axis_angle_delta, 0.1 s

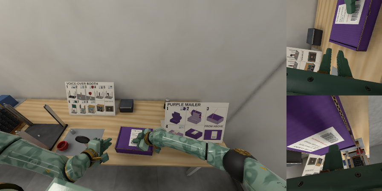R 377 133 104, 8 70 -71, -99 11 0, 0. L 310 257 176, 80 -15 -59, -60 -8 -79, 14. Base. Camera 108 18 733, 74 16 -66, 22 -98 0

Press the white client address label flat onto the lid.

right position: 0.0 0.0 0.0; rotation: 0.17 0.96 0.20 0.1; gripper: 0.0
left position: 0.0 0.0 0.0
base: 0.0 0.0 0.0
